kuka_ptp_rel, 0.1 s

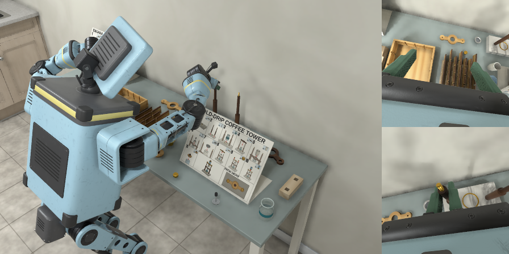R joints 104 2 -75 47 -141 63 51, 777 -43 252, 73 -1 -68, -1 -100 0, 13. L joints 82 73 -34 131 -113 87 47, 485 349 368, 69 -2 -72, -3 -100 0, 110. Torso joints 442. Base. Camera -454 -1025 1207, 57 55 -61, 68 -74 -3

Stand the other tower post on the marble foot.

R: PTP_REL {A1 -0.20, A2 -0.01, A3 -0.08, A4 -0.03, A5 -0.14, A6 -0.18, A7 0.12}
R: GRIP(0.0)
